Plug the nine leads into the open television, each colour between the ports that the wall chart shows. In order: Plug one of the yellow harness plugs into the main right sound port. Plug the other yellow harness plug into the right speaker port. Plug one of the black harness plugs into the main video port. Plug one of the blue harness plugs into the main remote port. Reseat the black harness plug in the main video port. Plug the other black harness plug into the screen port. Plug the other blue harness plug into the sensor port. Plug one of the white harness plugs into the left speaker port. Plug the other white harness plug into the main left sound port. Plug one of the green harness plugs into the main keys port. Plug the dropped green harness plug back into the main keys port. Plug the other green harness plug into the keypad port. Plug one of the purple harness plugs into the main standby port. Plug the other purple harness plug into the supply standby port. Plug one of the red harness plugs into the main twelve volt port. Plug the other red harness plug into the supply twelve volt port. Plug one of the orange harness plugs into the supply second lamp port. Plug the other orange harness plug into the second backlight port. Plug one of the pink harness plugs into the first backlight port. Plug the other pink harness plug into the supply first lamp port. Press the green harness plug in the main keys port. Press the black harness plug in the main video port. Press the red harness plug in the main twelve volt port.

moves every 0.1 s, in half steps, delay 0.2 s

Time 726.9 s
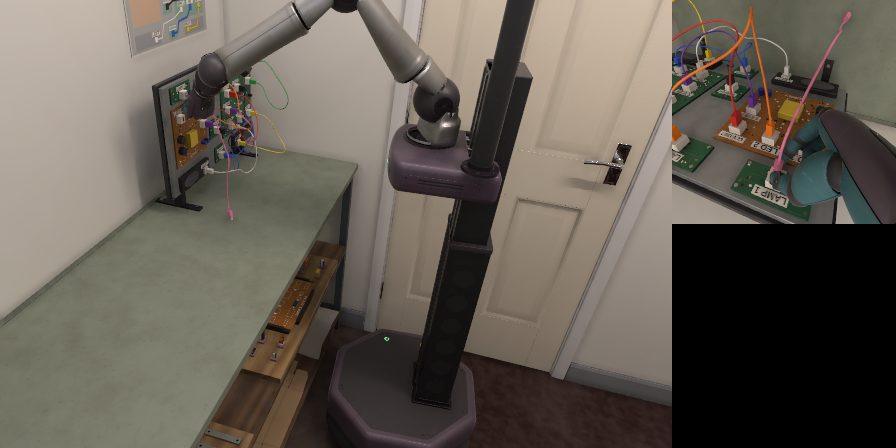C533 R409618582437506578513599503000t515536624i516557625m507545563r489543556l478542551e507539543

hold
hold
R493498506
R501498504500500500500
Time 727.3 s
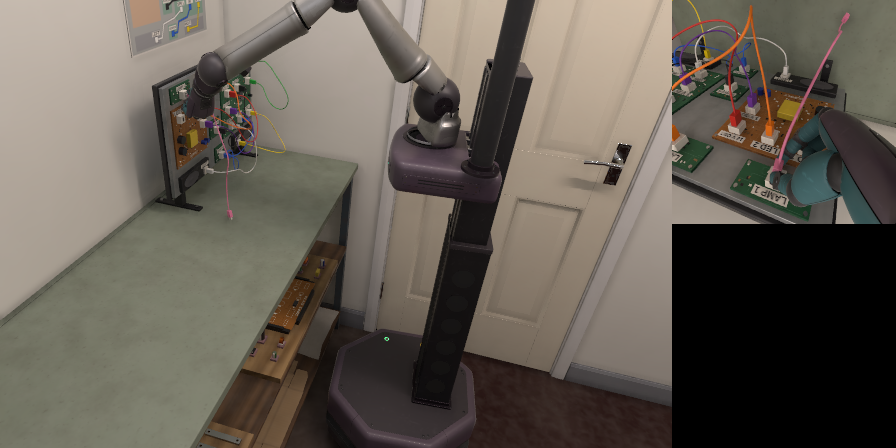C533 R408618582437507577512599501000t515536624i516557625m507545563r489543556l478542551e508539544

R509498502
R516498499
R525498494
R535498492t502524491i504478490
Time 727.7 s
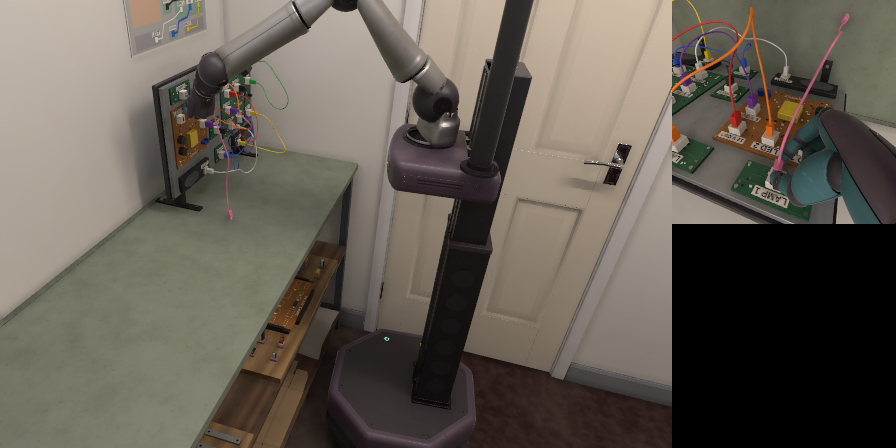C533 R409618582437507577513599501000t514536624i516557625m507545563r489543556l478542551e508538543

R531496493t501516495i503485495m500500499
R522498496t502512496i502488496
hold
hold
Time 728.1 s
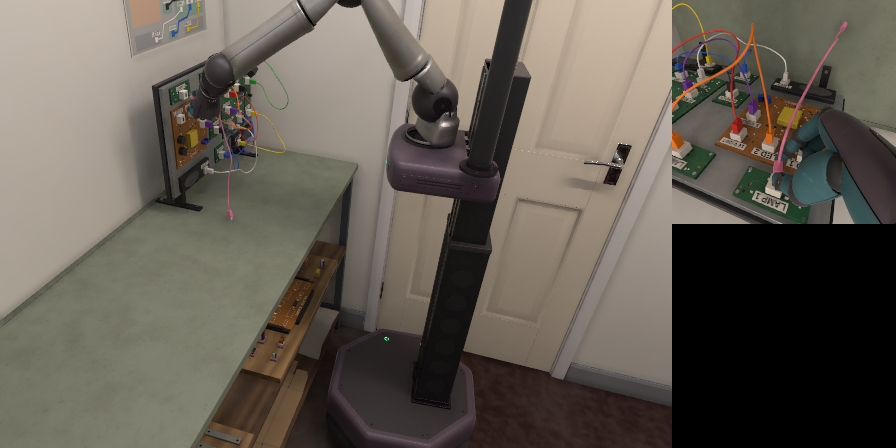C533 R413618581437507577512599501000t511536624i517558626m507545562r489543556l478542551e511535542

hold
hold
hold
Rt504513496m500500501
